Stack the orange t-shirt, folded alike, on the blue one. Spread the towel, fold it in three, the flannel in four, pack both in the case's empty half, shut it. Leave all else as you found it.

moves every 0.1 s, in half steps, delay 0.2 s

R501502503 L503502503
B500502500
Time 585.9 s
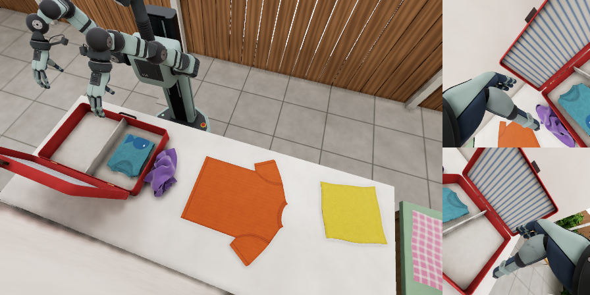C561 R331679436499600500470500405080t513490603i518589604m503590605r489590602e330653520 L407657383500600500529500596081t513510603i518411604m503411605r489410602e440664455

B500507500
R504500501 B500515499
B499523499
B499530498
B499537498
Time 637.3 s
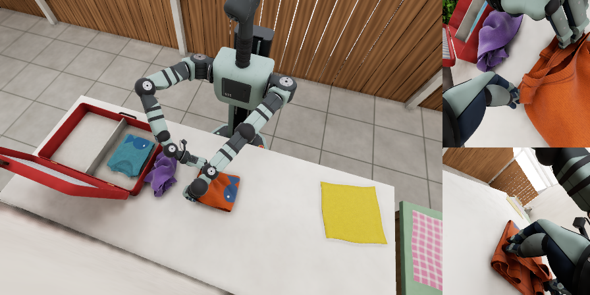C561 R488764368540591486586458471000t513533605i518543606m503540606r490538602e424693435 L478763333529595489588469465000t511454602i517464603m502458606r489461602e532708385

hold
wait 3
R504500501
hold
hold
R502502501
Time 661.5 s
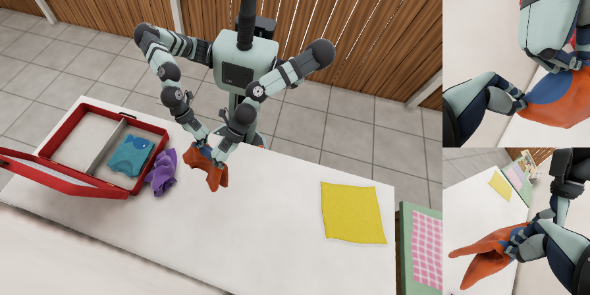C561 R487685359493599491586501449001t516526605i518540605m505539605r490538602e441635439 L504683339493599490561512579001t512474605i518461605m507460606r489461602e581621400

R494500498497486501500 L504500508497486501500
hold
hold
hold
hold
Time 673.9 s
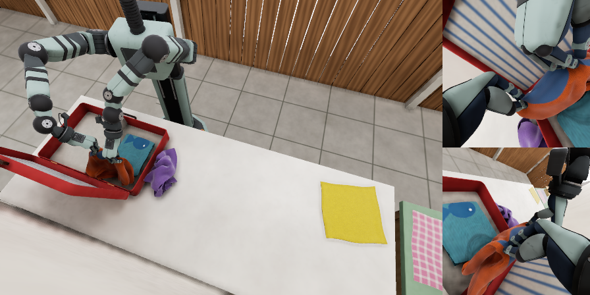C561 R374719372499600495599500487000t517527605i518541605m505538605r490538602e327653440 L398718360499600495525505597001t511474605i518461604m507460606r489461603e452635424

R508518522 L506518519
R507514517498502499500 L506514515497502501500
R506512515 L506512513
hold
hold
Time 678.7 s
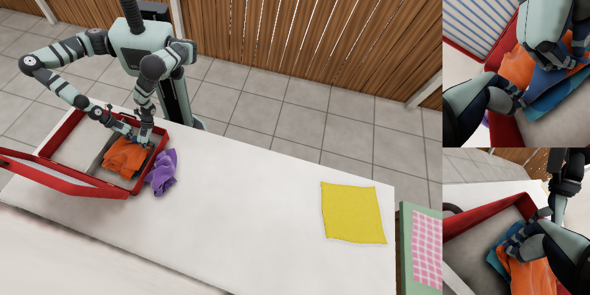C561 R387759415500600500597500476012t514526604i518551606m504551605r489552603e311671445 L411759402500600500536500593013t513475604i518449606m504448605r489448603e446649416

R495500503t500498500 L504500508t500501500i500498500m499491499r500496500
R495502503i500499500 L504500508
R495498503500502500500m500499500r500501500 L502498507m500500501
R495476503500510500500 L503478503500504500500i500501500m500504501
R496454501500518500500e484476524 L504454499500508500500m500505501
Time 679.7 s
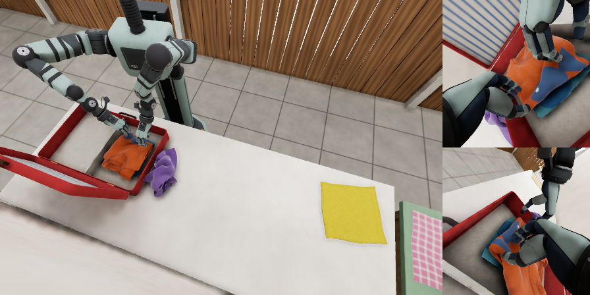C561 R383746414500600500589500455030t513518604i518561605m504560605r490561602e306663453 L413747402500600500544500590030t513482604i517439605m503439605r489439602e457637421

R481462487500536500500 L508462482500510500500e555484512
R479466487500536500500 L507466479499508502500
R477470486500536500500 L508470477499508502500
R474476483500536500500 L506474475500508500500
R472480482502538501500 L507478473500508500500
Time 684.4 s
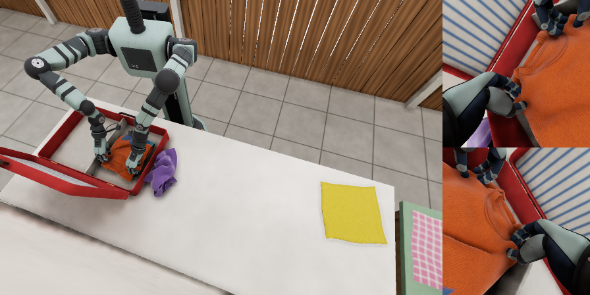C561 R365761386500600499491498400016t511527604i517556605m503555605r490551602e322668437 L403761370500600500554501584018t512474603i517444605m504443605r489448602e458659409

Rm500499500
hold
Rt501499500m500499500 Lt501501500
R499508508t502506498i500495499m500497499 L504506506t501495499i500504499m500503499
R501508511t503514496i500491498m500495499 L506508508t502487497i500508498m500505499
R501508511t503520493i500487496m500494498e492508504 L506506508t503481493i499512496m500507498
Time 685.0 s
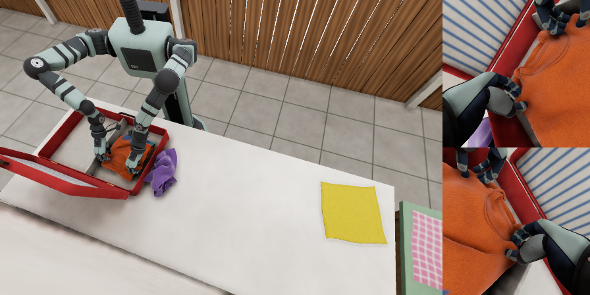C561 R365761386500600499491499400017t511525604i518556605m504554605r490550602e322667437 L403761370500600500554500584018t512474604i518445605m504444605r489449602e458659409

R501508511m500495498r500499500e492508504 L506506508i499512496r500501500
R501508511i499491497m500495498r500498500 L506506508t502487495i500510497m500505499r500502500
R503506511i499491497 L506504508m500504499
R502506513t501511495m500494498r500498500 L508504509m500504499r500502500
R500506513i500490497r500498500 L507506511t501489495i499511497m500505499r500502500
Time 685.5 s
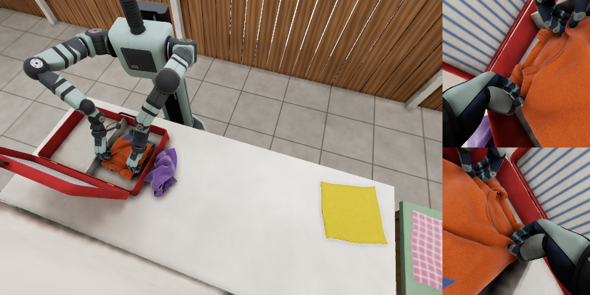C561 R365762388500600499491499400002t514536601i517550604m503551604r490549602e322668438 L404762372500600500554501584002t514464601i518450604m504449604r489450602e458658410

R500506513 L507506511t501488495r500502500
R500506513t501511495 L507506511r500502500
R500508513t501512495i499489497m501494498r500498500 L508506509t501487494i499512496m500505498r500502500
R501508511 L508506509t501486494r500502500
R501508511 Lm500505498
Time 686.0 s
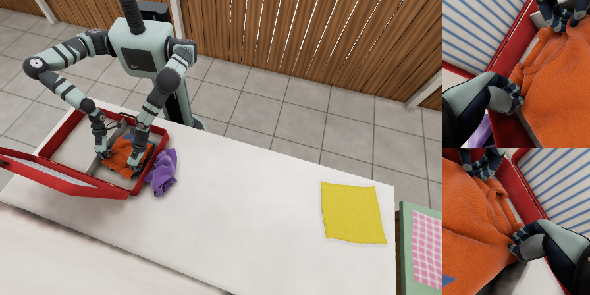C561 R365761389500600499491499400001t514536601i518550604m503550604r490547603e321668438 L405762373500600499554501584001t514464602i517450605m504451604r489453602e459658410

Rt502513495i500488496m500493498r500498499 Li500513495m500505498
Lr500501500
hold
Rt501514493i499488495m500492497
R500508506t501515493r500498500
hold
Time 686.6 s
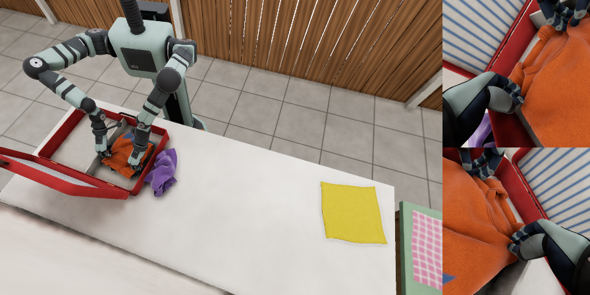C561 R365761390500600499491499400001t513536602i517549605m503549605r490545602e321668438 L405762374500600499554501584000t514464602i518450605m503452604r489455602e459658410

Rr500499500 Lm500505498
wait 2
R500494506 L504492506m501505498e510494501
R500480506 L506478508
R504464508 L505462510
R505452510i501487495 L504452514
R506446513 L505448516r500501500
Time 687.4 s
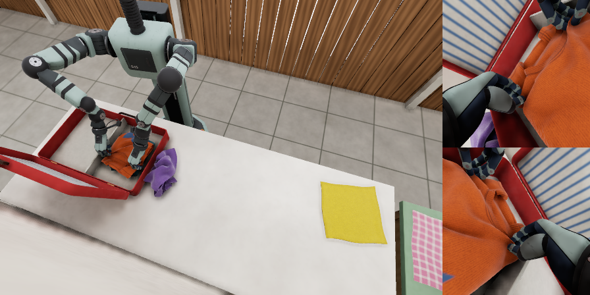C561 R365759390500600500491500400000t513536602i516549605m503549605r490544602e321665439 L406759374500600500554500584000t514463602i518450605m504452604r489455602e461655411

R508448515 L507448517
R508450515498500499500r500499500 L507450517
R509452518 L508450520497500501500
R509452522496500501500 L509452524495500503500
R511452525495500503500 L511452525495500503500
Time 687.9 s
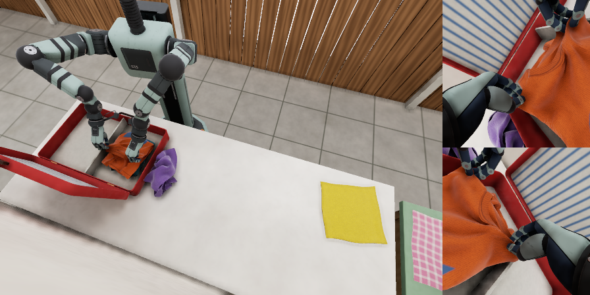C561 R367745394500600499491499400000t514536602i519549605m503548605r490544602e321655443 L407745378500600500554500584000t514463602i518451605m504452604r489456602e465644416

R511456525493500502500e501470515 L511458525497500503500
R511462523 L509464522497500503500
R508472520496500501500 L508472520495500503500
R506480515 L506480515
R503492509 L503490509
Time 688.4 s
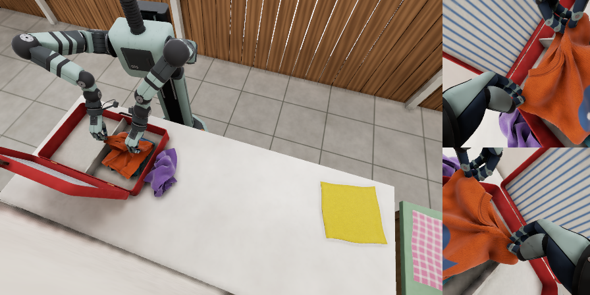C561 R369733399499600495491495401000t514536602i519549605m503548605r490543602e323647446 L409734384497600496554505584000t514463602i518451605m504452604r489456602e470635422

R501498504
hold
hold
R501502503498500499500
hold
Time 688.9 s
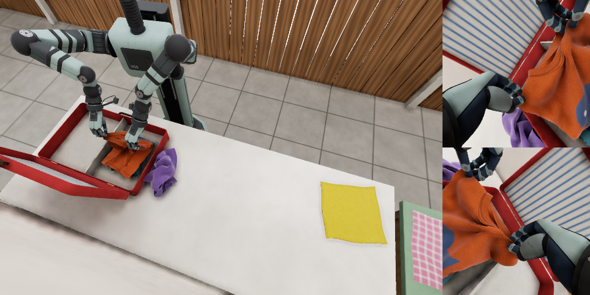C561 R370731400499600494491494401000t514536602i519549605m503548605r490543602e323646447 L410732385497600495554506584000t514463602i518450605m504452604r489456602e470634423

hold
hold
hold
L501502503499500502500
hold
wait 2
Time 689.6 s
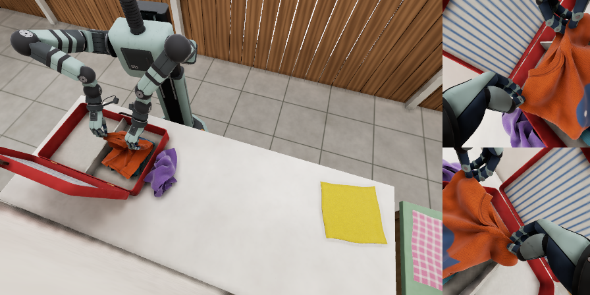C561 R370732400499600493491493401000t514536602i519549605m503548605r490543602e323646447 L410732385496600494554507584000t514463602i518451605m504452604r489456602e471634423

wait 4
R500500500 L502500501
R500494500e497492501 L502494501e503494497
R499480502e497478501 L501480503e503480499
R501464503e499464502 L499464502e500464500
R501452503e499454504 L499452502e501454504
R501448503e498450506 L501448503e503452505
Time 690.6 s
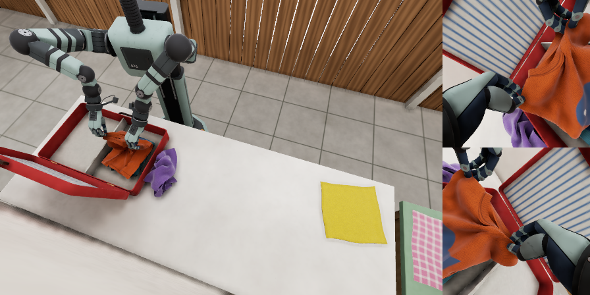C561 R370729400499600493491493401000t514536602i519549605m503548605r490543602e323642447 L410729385496600494554507584000t514463602i518450605m504452604r489456602e471630423

R501450503e498452506 L501450503e503452503
R501458503e499456502 L501458503e500458500
R501462503e500460500 L499462502e499460497
R499462502e500458500 L499462502e499458497
R499458502e499456502 L499456502e500456500
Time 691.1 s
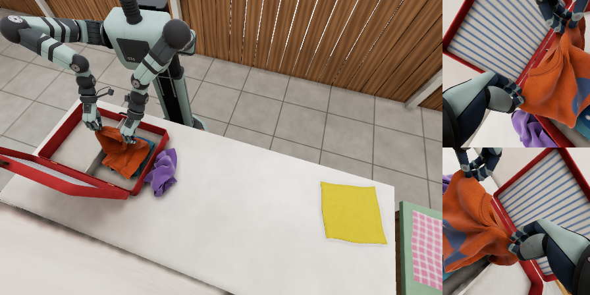C561 R370716400499600493491493401000t514536602i519549605m503548605r490543602e323630448 L410716385496600494554507584000t514463602i518450605m504452604r489456602e472619424

R501458503e500456500 L501458503e500458500
R501464503e501460496 L501464503e499460496
R501480503e500474494 L501480503e496474492
L502494501
hold
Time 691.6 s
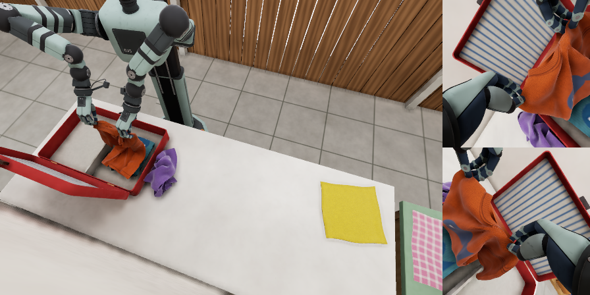C561 R370705400499600493491493401000t514536602i519549605m503548605r490543602e323620447 L410706385496600494554507584000t514463602i518450605m504452604r489456602e471608423

hold
hold
hold
hold
hold
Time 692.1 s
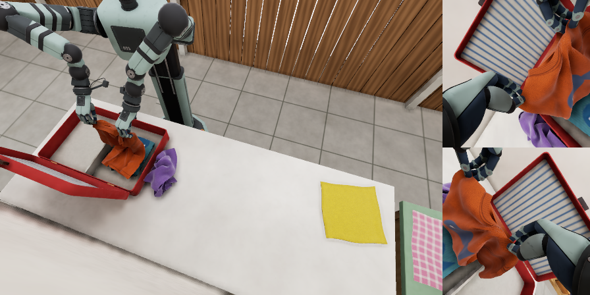C561 R370705400499600493491493401000t514536602i519549605m503548605r490543602e323620447 L410705385496600494554507584000t514463602i518450605m504452604r489456602e471608423

R499486496498500499500 L499486497497500501500
R497470491496500501500 L496470492495500503500
R494452485491500501500 L495452490492500504500
R494444481489500501500 L496444488490500505500
R494440479487500500500 L495438484489500507500
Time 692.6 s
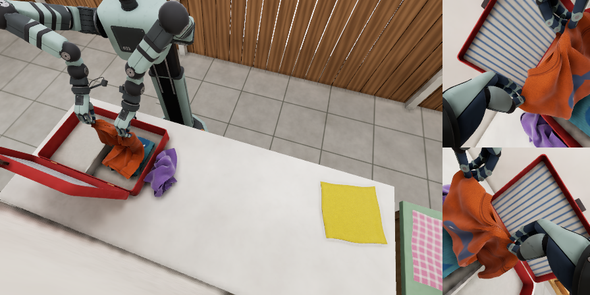C561 R369701398499600491491491401000t514536602i519549605m503548605r490543602e322617449 L409701384495600492554509584000t514463602i518450605m504452604r489456602e473606425

R494442479487500500500 L496440482490500505500
R493440477489500503500 L494440481490500505500
R493440477489500503500 L494440481489500507500
R492440478489500503500 L495442484489500507500
R494440479487500500500e489492521 L496440482489500507500
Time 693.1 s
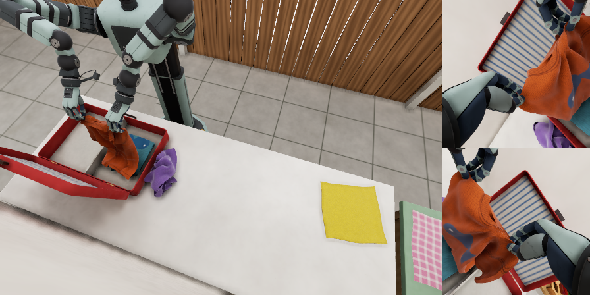C561 R367686392498598481492481402000t514536602i519549605m503548605r490543602e320611456 L407686378490598483553520582000t514463602i518450605m504452604r489456602e477600431

R493440477487500500500 L494440481489500507500
R493442477487500500500 L494442481491500508500
R493442477487500502500 L494442479490500505500
R493442477487500502500 L494442479490500505500
R493440477487500502500 L494442481489500507500i499513495
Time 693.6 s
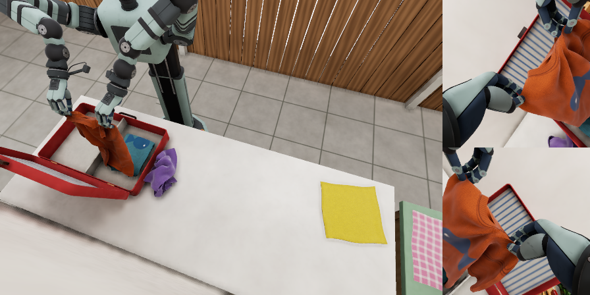C561 R365670385498595470492470405000t514536602i519549605m503548605r490543602e319609461 L405670373484595475552530580000t514463602i518450605m504453604r489456602e480597436

R492442478489500501500 L494442481489500507500
R492442478487500500500 L494442479489500507500e511496506
R493442477487500500500 L494442479489500507500t501486493i498513495
R495446477487500502500 L496446480489500507500
R496452482489500501500 L496452482492500506500t501486494
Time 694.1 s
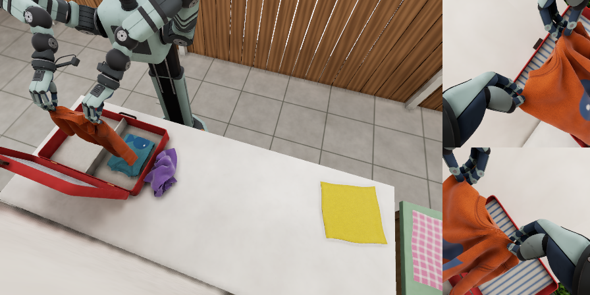C561 R363654378497592460492460409000t514536602i519549605m503548605r490543602e318606465 L403654366478592466550540577000t514463602i519451605m504454604r489456602e482596439

R496464486491500501500e497502501 L496462486494500504500
R497474491 L496474492495500503500
R497488497497500501500 L499486497i499514495m500504499
Lt502486493r500501500
R501500503 Lt502485493
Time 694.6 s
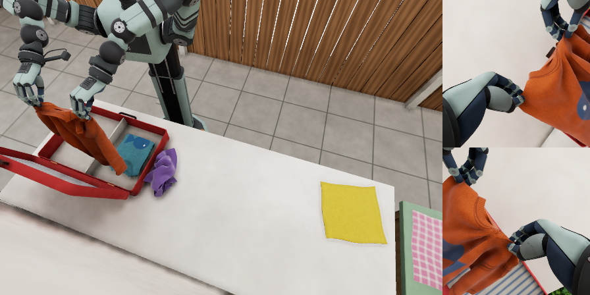C561 R362644373496589454493454412000t514536602i519549605m503548605r490543602e319605466 L402644362475588461548547574000t514463602i517450605m504454604r489456602e481595440

Li500515494m500505498
hold
hold
hold
hold
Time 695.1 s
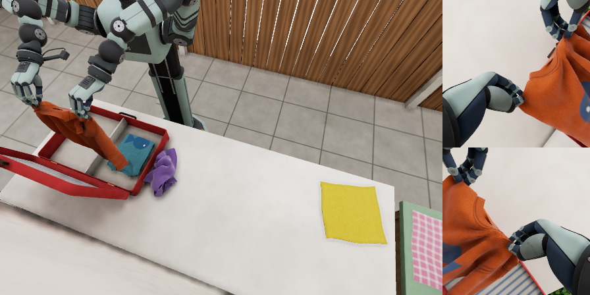C561 R362644373496588453493453412000t514536602i519549605m503548605r490543602e319605466 L402644362475588460548547574000t513463602i517451606m503454604r489457602e481595440

hold
hold
hold
hold
hold
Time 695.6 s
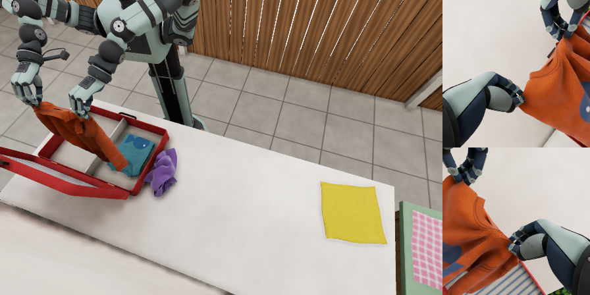C561 R362644373496588453493453412000t514536602i519549605m503548605r490543602e319605466 L402644362475588460548547574000t513463602i517451606m503455604r489457602e481595440

hold
hold
hold
hold
hold
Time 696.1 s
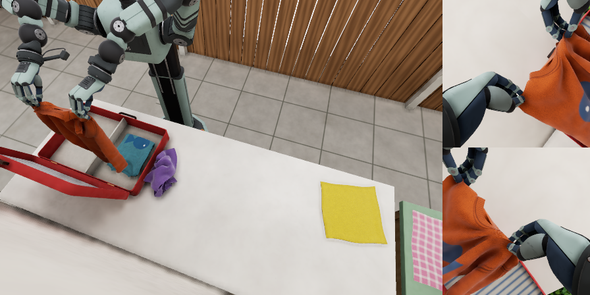C561 R362644373496588453493453412000t514536602i519549605m503548605r490543602e319605466 L402644362475588460548547574000t513463602i517451606m503455604r489457602e481595440

hold
hold
hold
hold
hold
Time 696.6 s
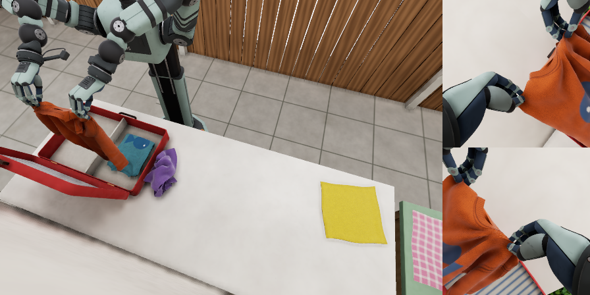C561 R362644373496588453493453412000t514536602i519549605m503548605r490543602e319605466 L402644362475588460548547574000t513463602i517451606m503455604r489457602e481595440

hold
hold
hold
hold
hold
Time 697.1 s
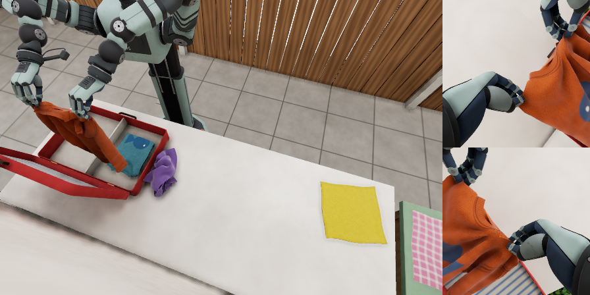C561 R362644373496588453493453412000t514536602i519549605m503548605r490543602e319605466 L402644362475588460548547574000t513463602i517451606m503455604r489457602e481595440

hold
hold
B500501500
B500505499
B500512498
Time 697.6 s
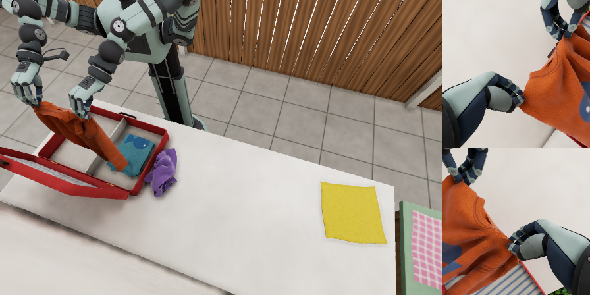C561 R362644373496588453493453412000t514536602i519549605m503548605r490543602e319605466 L402644362475588460548547574000t513463602i517451606m503455604r489457602e482595440

B501519497
B501525496
B501531495
B501537494
B501543493
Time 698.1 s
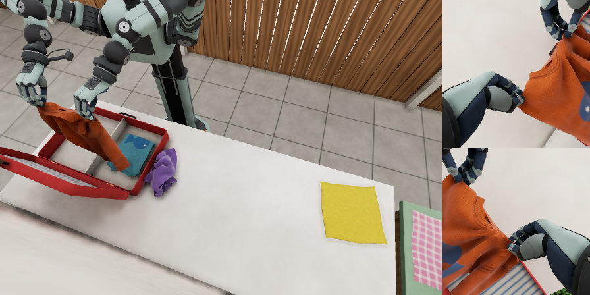C561 R369644372495588453492453412000t514536602i519549605m503548605r490543602e328605465 L409644360475588461549547574000t513463602i517451606m503455604r489457602e491595437

B501548492
L504502501 B501553492
B502557491
B502562490
B502564490
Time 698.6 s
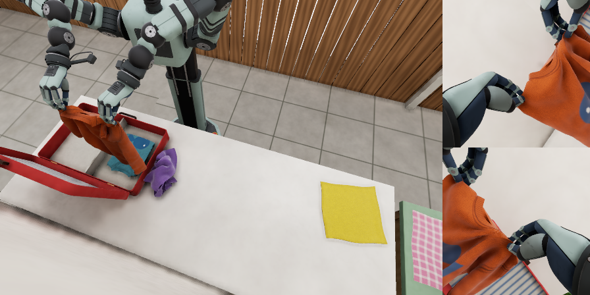C561 R389644369494588454489453412000t514536602i519549605m503548605r490543602e352605462 L429644355474588461551547572000t513463602i517451606m503455604r489457602e514595429

B502566490
B502569489
B502571488
B502571489
B502572489
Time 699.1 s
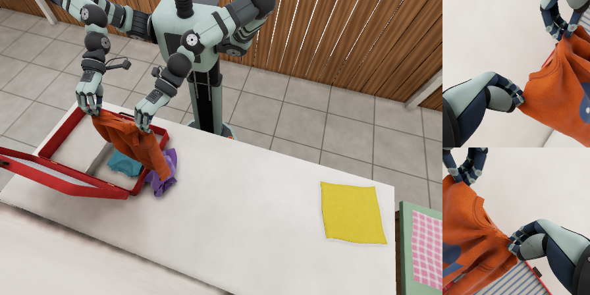C561 R417644362492588454486453413000t514536602i519549605m503548605r490543602e385605457 L457644348472588462553547570000t513463602i517451606m503455604r489457602e545595418

B502571489
B502569488
B502567489
B502565489
B502563490
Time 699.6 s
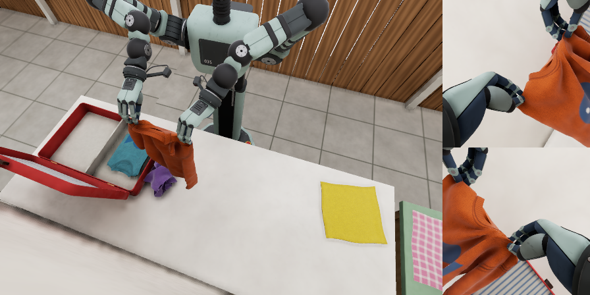C561 R448644354490588454483453413000t514536602i519549605m503548605r490543602e418605450 L486644338470588464556547568000t513463602i517451606m503455604r489457602e577595405

B502559491
B502554492
B502549492
B501545492
B501539494
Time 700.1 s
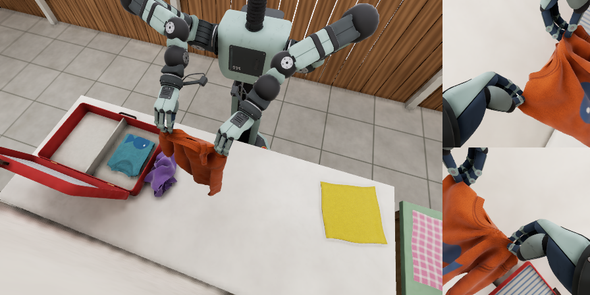C561 R473644346489588455480453414000t514536602i519549605m503548605r490543602e446605443 L511644329469588465558547566000t513463602i517451606m503455604r489457602e603595393

B501533495
B501527496
B500520496
B500514498
B500507499
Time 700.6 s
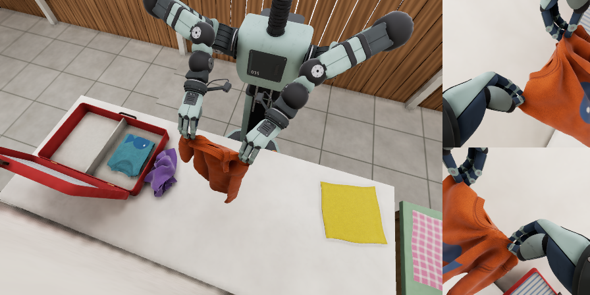C561 R487644341488588455478453414000t514536602i519549605m503548605r490543602e461605440 L525644323469588465560547565000t513463602i517451606m503455604r489457602e616595386

hold
hold
hold
hold
hold
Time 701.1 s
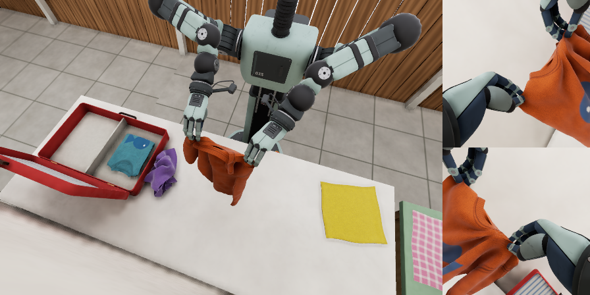C561 R488644341488588455478453415000t514536602i519549605m503548605r490543602e462605439 L526644323469588465560547565000t513463602i517451606m503455604r489457602e618595386

hold
hold
hold
hold
hold
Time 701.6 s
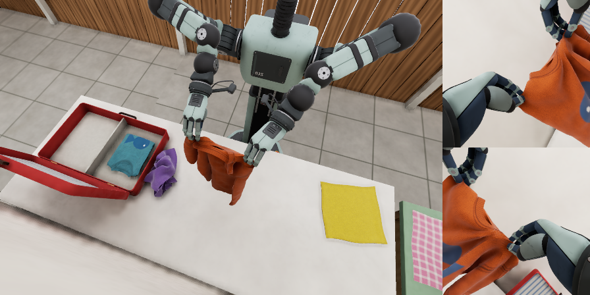C561 R489644341488588455478453415000t514536602i519549605m503548605r490543602e462605439 L526644323469588465560547565000t513463602i517451606m503455604r489457602e618595386

hold
hold
hold
hold
hold
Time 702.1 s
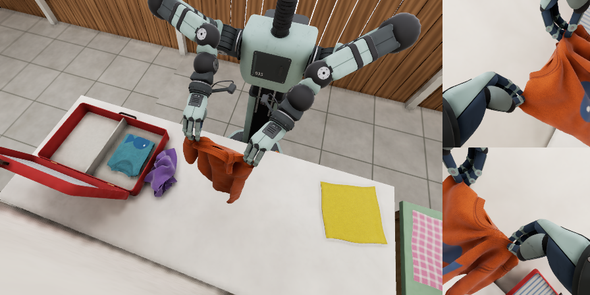C561 R488644341488588455478453415000t514536602i519549605m503548605r490543602e462605439 L526644323469588465560547565000t513463602i517451606m503455604r489457602e618595386

hold
hold
hold
hold
hold
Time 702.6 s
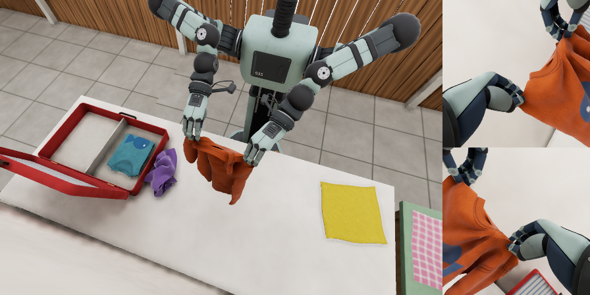C561 R488644341488588455478453415000t514536602i519549605m503548605r490543602e462605439 L526644323469588465560547565000t513463602i517451606m503455604r489457602e618595386

hold
hold
hold
hold
hold
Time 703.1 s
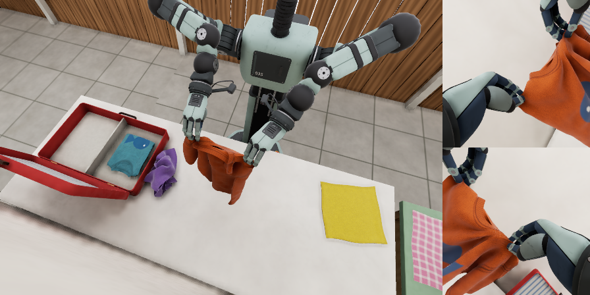C561 R488644341488588455478453415000t514536602i519549605m503548605r490543602e462605439 L526644323469588465560547565000t513463602i517451606m503455604r489457602e618595386

hold
hold
hold
hold
hold
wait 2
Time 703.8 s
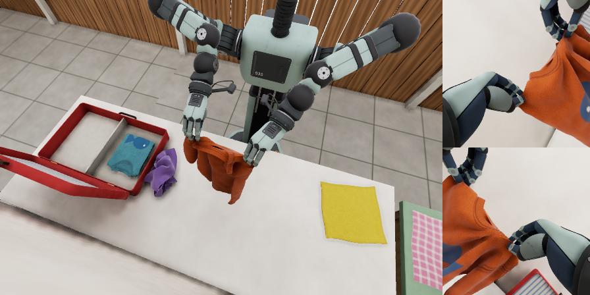C561 R488644341488588455478453415000t514536602i519549605m503548605r490543602e462605439 L526644323469588465560547565000t513463602i517451606m503455604r489457602e618595386

R505502479498496499500 L508502484499496502500
R510504453497490501500 L517504463499492502500
R514508427497486501500 L524510442497486501500
R516514415496486501500 L525514432497484501500
R515518417496486499500 L520520433497486503500
R511524423496488499500 L519522437497488503500
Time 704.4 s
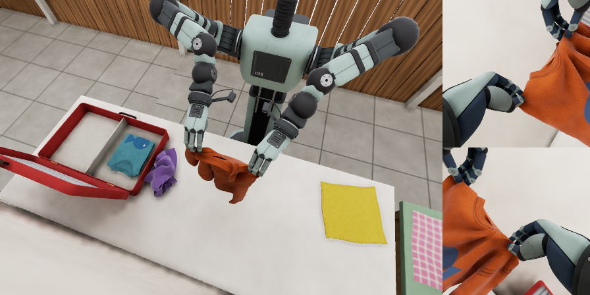C561 R491645327491588453485452414000t514536602i519549605m503548605r490543602e464608431 L530645312471588462554548569000t513463602i517451606m503455604r489457602e616597382

R505526430496490501500 L513526441497490501500
R501530435496492501500 L508530446497492501500
R494534441498494499500 L500536449
R491542446m501493497 L494542449500498500500
R487552449e510544457 L489554450500498500500
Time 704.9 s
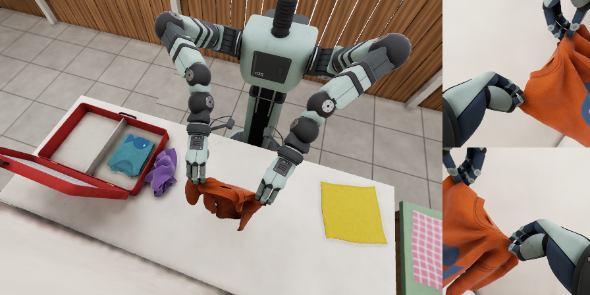C561 R492653308495587451492450413000t515536602i519549605m503548605r490543602e469615418 L533653296472587458548550572000t513463602i517451606m503455604r489457602e612604375

R486566455 L488564454
R489574471 L493572470
R494572492 L499572491
R507566523 L508568526
R514566551 L515566549
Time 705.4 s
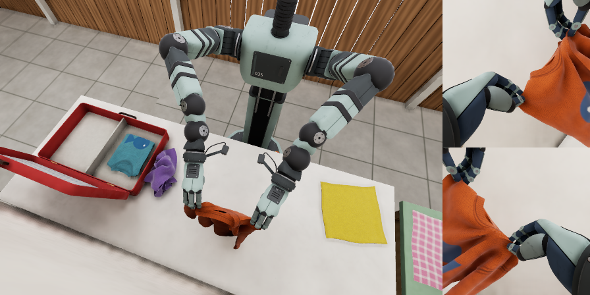C561 R489669298496587451493450413000t515536602i519549605m503548605r490543602e470626410 L530669286473587458547550573000t513463602i517451606m503455604r489457602e606613367

R518562561 L518562559e522510492
R516562558 L516562558
R516562554 L516562554503500499500
R516562554503500499500e477520511 L516564552
R517560556504500499500e480520510 L517562556503500499500
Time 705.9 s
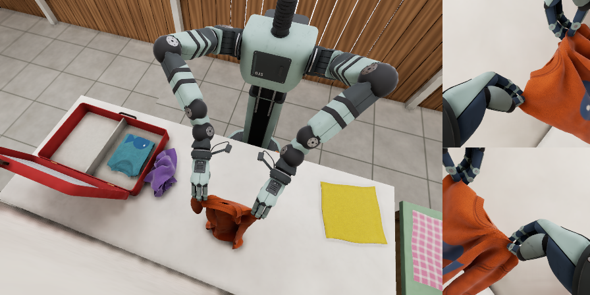C561 R493685311496587450493450414000t515536602i519549605m503548605r490543602e463629414 L534685299473587458547550573000t513463602i517451606m503455604r489457602e611616365

R516558558 L518558559503500497500
R518558559504500499500 L518556559505500497500
R518556559506500500500 L518558559505500497500
R518558559506500500500 L518558559505500497500
R517556556504500499500 L516556558503500497500
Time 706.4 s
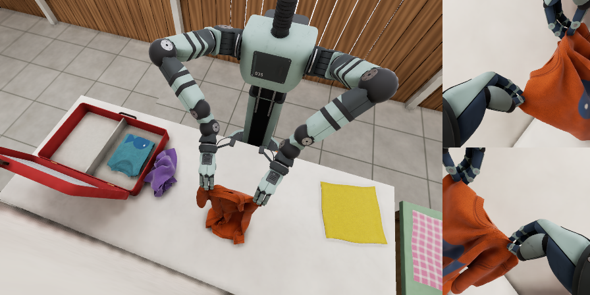C561 R497700326496589454492454412000t515536602i519549605m503548605r490543602e458634416 L539701313475589461548546575000t513463602i517451606m503455604r489457602e611619363

R518558559504500499500 L516558560505500497500
R518556559506500500500e489528501 L518556559505500497500
R518558561506500500500e489530501 L518558559505500497500
R518556559506500500500 L518556559503500497500
R518558559504500499500 L518558561503500497500e489538484
